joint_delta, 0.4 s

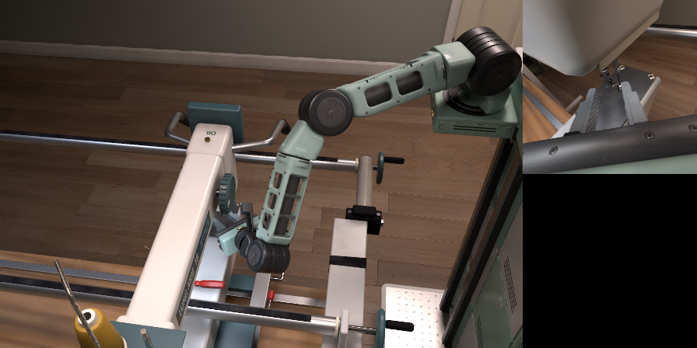R joints -24 91 37 64 66 -96 143, 800 133 222, 64 -69 -34, -73 -68 1, 31. Torso joints 911. Camera 511 971 1275, 15 -68 -71, -98 -17 -4

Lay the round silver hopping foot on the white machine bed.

R508499497501496507498500
